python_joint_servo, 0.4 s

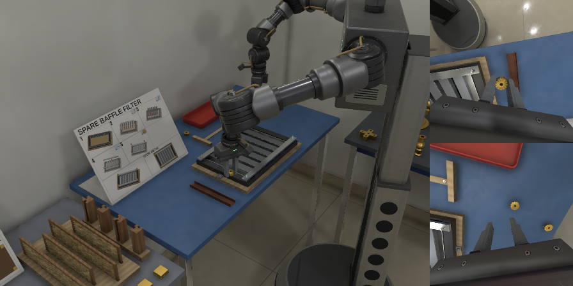R joints 86 49 -123 97 -54 -7 -44, 468 -394 949, 0 0 -100, 2 -100 0, 35. L joints 76 33 -105 103 -71 -16 112, 459 231 960, 0 0 -100, 73 68 0, 23. Torso joints 926. Base. Camera 180 1545 1949, 21 -81 -54, -97 -24 -1
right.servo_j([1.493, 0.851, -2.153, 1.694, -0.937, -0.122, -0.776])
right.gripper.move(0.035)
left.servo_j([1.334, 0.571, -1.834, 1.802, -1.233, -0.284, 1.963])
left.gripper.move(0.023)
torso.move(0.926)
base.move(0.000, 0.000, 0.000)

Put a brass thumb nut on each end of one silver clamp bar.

right.servo_j([1.365, 0.850, -2.126, 1.460, -0.850, -0.061, -1.105])
left.servo_j([1.333, 0.573, -1.833, 1.802, -1.232, -0.284, 1.959])
left.gripper.move(0.000)
